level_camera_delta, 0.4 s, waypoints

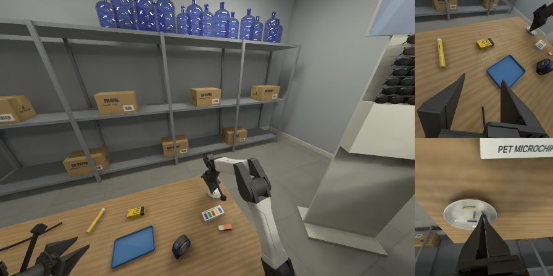R 27 660 611, -21 93 30, -82 0 -58, 3. L -464 564 285, 37 58 73, 92 -11 -38, 75. Camera 677, 0 43 90, 100 0 0

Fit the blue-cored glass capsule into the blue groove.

R512459463501511501499
